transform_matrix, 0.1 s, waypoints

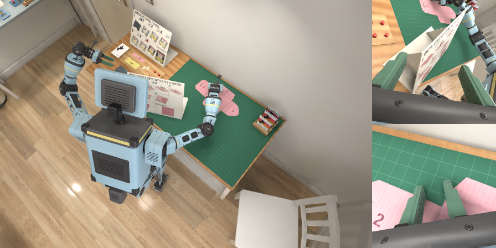R 743 -446 836, 66 8 -75, 11 -99 0, 30. L 512 230 1181, 14 -83 -53, -76 -44 49, 80. Base. Camera -268 -611 2399, 37 17 -91, 30 -95 -6
right matrix: 0.747 0.113 0.655 0.743 0.084 -0.994 0.076 -0.446 0.659 -0.001 -0.752 0.836; gripper: 0.030
left matrix: 0.641 -0.755 0.137 0.512 -0.337 -0.437 -0.834 0.230 0.690 0.488 -0.535 1.181; gripper: 0.080
base: 0.000 0.000 0.000

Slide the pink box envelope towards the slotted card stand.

right matrix: 0.753 0.126 0.646 0.718 0.095 -0.992 0.083 -0.464 0.651 -0.001 -0.759 0.831
left matrix: 0.642 -0.754 0.140 0.513 -0.335 -0.440 -0.833 0.228 0.690 0.488 -0.535 1.181
